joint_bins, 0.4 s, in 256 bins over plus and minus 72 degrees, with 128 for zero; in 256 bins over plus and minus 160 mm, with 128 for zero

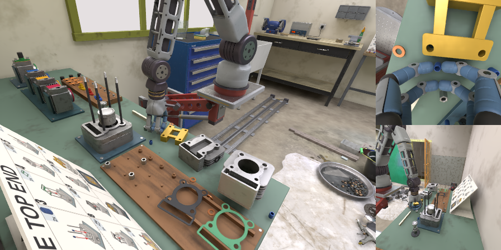R joints 100 37 129 -1 14 -40, 212 -410 1, 0 0 -100, 51 -86 0, 11, tips 18 -14 131, 18 13 130, -18 7 131, -18 -7 131. Torso joints 395. Camera 717 -840 445, -53 66 -53, 75 66 7

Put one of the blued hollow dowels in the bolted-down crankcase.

128 127 128 128 129 128 0 128 136 124 128 118 123 128 123 123 128 133 123 128
